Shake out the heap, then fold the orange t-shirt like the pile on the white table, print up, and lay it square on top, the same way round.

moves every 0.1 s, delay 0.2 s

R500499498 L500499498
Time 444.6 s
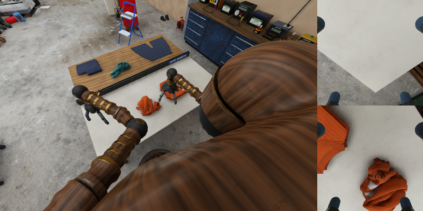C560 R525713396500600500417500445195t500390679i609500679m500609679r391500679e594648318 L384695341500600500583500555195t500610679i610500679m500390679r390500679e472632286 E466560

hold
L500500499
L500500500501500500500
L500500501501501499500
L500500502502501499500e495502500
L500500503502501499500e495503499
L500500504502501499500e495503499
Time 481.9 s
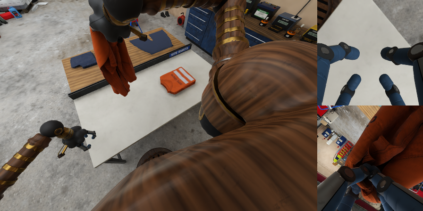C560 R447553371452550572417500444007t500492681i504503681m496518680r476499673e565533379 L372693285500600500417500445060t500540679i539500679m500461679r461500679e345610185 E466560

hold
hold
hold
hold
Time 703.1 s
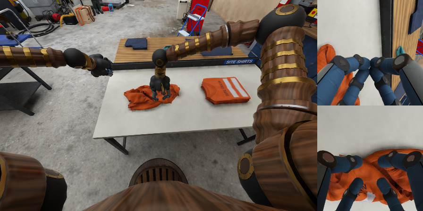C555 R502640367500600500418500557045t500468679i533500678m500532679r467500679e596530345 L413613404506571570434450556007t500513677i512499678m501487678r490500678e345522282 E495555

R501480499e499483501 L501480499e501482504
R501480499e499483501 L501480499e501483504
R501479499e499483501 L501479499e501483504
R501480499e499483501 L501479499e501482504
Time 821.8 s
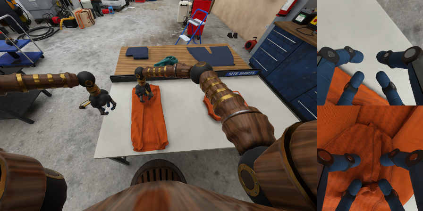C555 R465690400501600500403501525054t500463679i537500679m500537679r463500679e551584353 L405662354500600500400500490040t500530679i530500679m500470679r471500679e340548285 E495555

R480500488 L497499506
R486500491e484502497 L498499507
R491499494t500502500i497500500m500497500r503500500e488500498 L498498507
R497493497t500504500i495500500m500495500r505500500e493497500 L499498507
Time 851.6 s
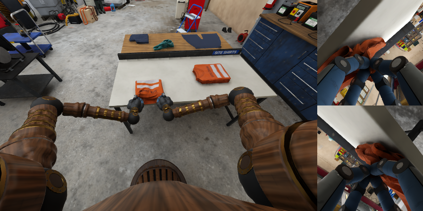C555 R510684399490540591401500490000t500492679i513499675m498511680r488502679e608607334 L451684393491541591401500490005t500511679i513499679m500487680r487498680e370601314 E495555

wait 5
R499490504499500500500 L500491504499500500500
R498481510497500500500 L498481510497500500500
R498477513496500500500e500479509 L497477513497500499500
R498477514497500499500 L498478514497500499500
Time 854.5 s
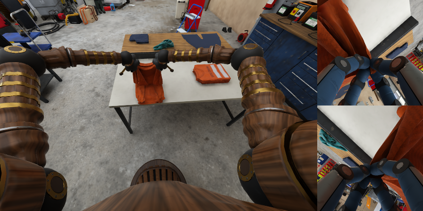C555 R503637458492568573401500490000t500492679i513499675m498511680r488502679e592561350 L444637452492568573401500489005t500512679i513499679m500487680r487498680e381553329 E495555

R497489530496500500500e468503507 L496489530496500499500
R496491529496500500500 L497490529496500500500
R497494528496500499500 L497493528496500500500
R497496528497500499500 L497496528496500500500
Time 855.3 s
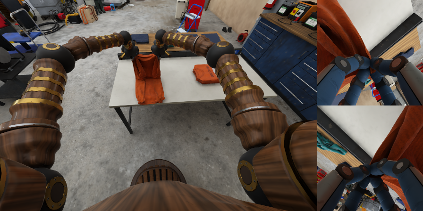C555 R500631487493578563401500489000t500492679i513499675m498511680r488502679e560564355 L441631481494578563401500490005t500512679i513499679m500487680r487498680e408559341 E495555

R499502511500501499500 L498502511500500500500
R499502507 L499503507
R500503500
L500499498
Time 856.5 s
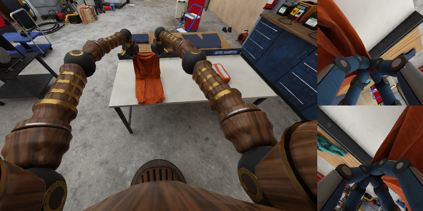C555 R499633495494579561401500490000t500492679i513499675m498511680r488502679e540568353 L440633488494578562401500490005t500512679i513499679m500487680r487498680e418564343 E495555

L501497495
L501498495
L501498495
hold
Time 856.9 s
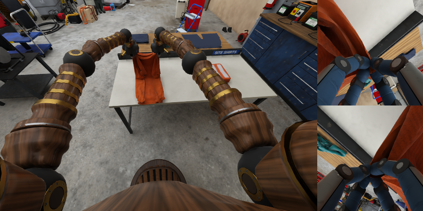C555 R499633495494579561401500490000t500492679i513499675m498511680r488502679e540568353 L440633488494578562401500490005t500512679i513499679m500487680r487498680e417564343 E495555

hold
R502498492
hold
L501498496
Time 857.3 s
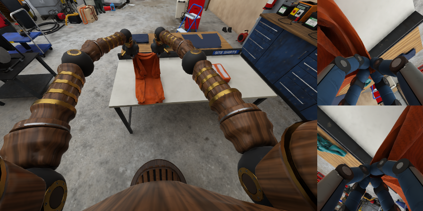C555 R499633495494579561401500490000t500492679i513499675m498511680r488502679e542568353 L441633488494578562401500490005t500512679i513499679m500487680r487498680e417563343 E495555

R501498492 L501498495 B501500500
R501498491 L500498495 B503500500
R502498492 L501498495 B503500500
R502498493 L501499494499500500500 B503500500
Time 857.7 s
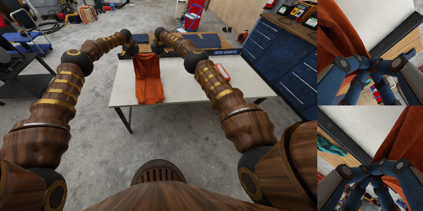C555 R499633494494579561401500490000t500492679i513499675m498511680r488502679e545568354 L441633487494578562401500490005t500512679i513499679m500487680r487498680e415563343 E495555

R501498491 L501498493 B504500500
R501497490 L501497492e505500502 B505500500
R502499491 L501498492 B505500500
R501499491 L501498492 B505500500
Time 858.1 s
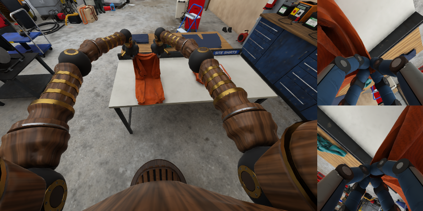C555 R499633493494579561401500490000t500492679i513499675m498511680r488502679e549567354 L441633486494579561401500490005t500512679i513499679m500487680r487498680e414562342 E495555

R502498491e500498500 L501499491 B506500500
R501498490 L501498491 B507500500
R501497490 L501498491 B508500500
R502499489 L501499490 B508500500
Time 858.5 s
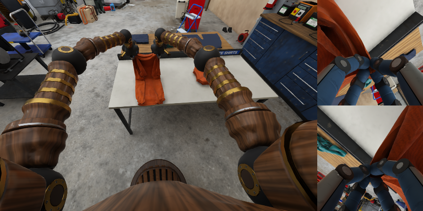C555 R499633490494579562401500490000t500492679i513499675m498511680r488502679e556564355 L441633483494579561401500490005t500512679i513499679m500487680r487498680e409559342 E495555

R501499489 L501499490 B508500500
R501499488 L501498489 B509500500
R501498488 L501498488 B510500500
R502498488 L501499488 B510500500
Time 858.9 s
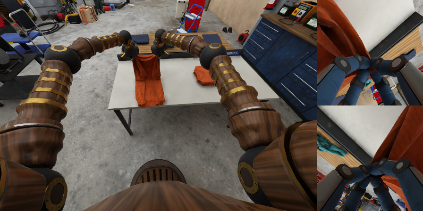C555 R499633486494579562401500490000t500492679i513499675m498511680r488502679e562562355 L441633479494579561401500490005t500512679i513499679m500487680r487498680e405557340 E495555

R501499488 L502499488 B510499500
R501499487 L502498487e498496499 B511499500
R502499486 L501498486e497496499 B512500500
R502499486 L502499486 B512500500
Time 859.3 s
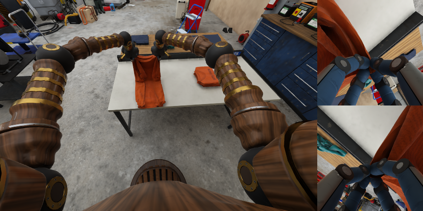C555 R500633481494579562401500490000t500492679i513499675m498511680r488502679e568561355 L442633475494579561401500490005t500512679i513499679m500487680r487498680e400554339 E495555

R501499486 L501500486 B512500500
R501499485 L500498486 B513500500
R501498485 L501498485 B514500500
R502499485e505497499 L501499485 B514500500
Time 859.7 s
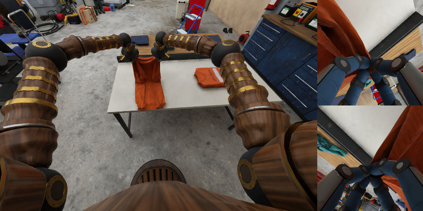C555 R500633476493579562401500490000t500492679i513499675m498511680r488502679e574559355 L442633469494579561401500490005t500512679i513499679m500487680r487498680e395552337 E495555

R501499484 L502500484 B514500500
R502499484 L502499484 B514500500
R502499483 L501498484 B514500500
R501499483 L502498483e496495497 B515500500
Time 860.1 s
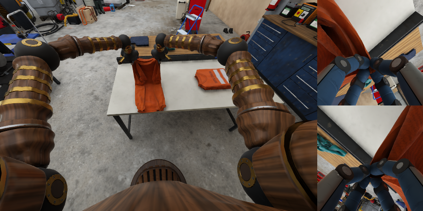C555 R501633470494578562401500490000t500492679i513499675m498511680r488502679e579557354 L442633463494579561401500490005t500512679i513499679m500487680r487498680e391550335 E495555

R501498483 L502499483 B516500500
R502499484e504497499 L501499483 B516499500
R502500484 L501499483 B516499500
R502499482 L502499483 B516500500
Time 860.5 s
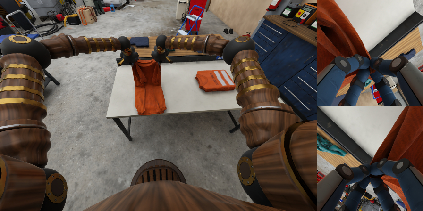C555 R501632463493578562401500490000t500492679i513499675m498511680r488502679e584554353 L443632456494579561401500490005t500512679i513499679m500487680r487498680e387546333 E495555

R502499481 L502499482 B516500500
R501499482 L501499481 B516500500
R502499482 L501499482 B517500500
R501499482e504497499 L501499482e497497498 B517500500
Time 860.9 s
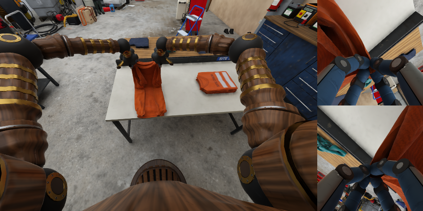C555 R502632457493578562401500490000t500492679i513499675m498511680r488502679e588553351 L443632450494579561401500490005t500512679i513499679m500487680r487498680e384544330 E495555

R501499482 L502500482e498495498 B517500500
R502499482 L502499482 B517500500
R502499481 L502499481 B518500500
R502499481 L502499481 B518499500
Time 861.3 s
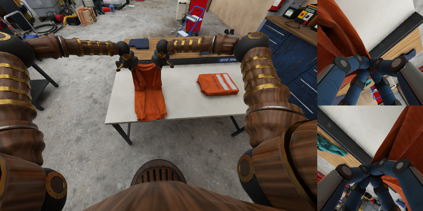C555 R502633449494578562401500490000t500492679i513499675m498511680r488502679e592551350 L444633443494579561401500490005t500512679i513499679m500487680r487498680e380542327 E495555

R502499481 L502499481 B517499500
R502500482 L501499482 B517500500
R501499481e503497499 L501499481e497497497 B518500500
R501499481e502497499 L501499481 B518500500
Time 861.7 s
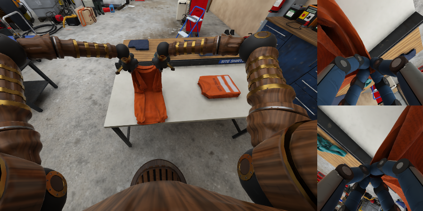C555 R503633440493578562401500489000t500492679i513499675m498511680r488502679e596550349 L444632434494579561401500490005t500512679i513499679m500487680r487498680e375540325 E495555

R502499482e505499498 L501499482 B517500500
R502499482e505500498 L502499482 B517500500
R501499481e502498499 L503499481 B517500500
R502499481 L502499481 B517500500
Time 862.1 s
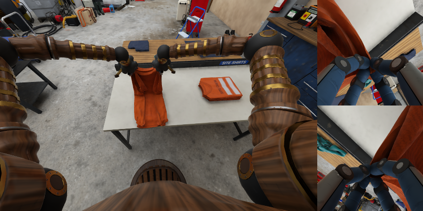C555 R503633433493578562401500490000t500492679i513499675m498511680r488502679e600548347 L445632426494579561401500490005t500512679i513499679m500487680r487498680e373538322 E495555

R502499482 L501499482 B517499500
R501499482 L501500482 B517499500
R501500482 L502500482 B517500500
R502500482 L502499482 B517500499
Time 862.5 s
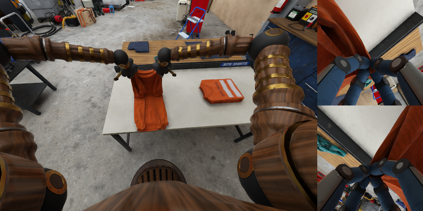C555 R504633425493578562401500490000t500492679i513499675m498511680r488502679e602547346 L445632419494579561401500490005t500512679i513499679m500487680r487498680e370537320 E495555

R502499483 L501499483e498499498 B517500500
R502499483 L502499483e499497498 B516500500
R501499483 L502499483e498499498 B516500500
R501499483 L502499483e497501498 B516500500
